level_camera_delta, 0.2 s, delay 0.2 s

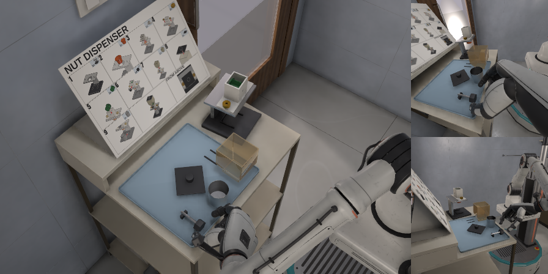R 2 1079 501, -52 74 42, 63 0 78, 36, tips 21 26 177, 21 107 178, 9 61 105, -14 57 94, -30 55 84. Camera 1138, 0 81 59, 100 0 0

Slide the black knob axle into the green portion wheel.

R498505502499499500501t500499500i500500500m500500499r500500500l500500500
